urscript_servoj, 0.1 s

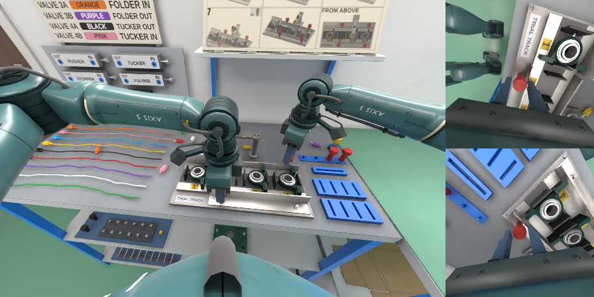R joints 90 47 -85 100 -89 95 1, 469 -210 68, 0 0 -100, -80 60 0, 34. L joints 100 18 -95 113 -82 84 0, 344 4 66, 0 0 -100, 100 -8 0, 34. Torso joints 326. Base. Head 0 41. Camera 114 0 411, 75 0 -66, 0 -100 0
servoj([1.5658, 0.8121, -1.4842, 1.7538, -1.5547, 1.6519, 0.0158]) # right
rq_move(177) # right
servoj([1.7449, 0.3075, -1.6616, 1.9680, -1.4290, 1.4687, -0.0084]) # left
rq_move(176) # left
set_torso([0.326])
set_base([0.000, 0.000, 0.0000])
set_head([-0.0003, 0.7198])

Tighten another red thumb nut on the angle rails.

servoj([1.5563, 0.8104, -1.4784, 1.7528, -1.5614, 1.6543, -0.4813]) # right
servoj([1.7675, 0.3052, -1.6901, 1.9703, -1.4193, 1.4393, 0.4872]) # left
set_torso([0.328])
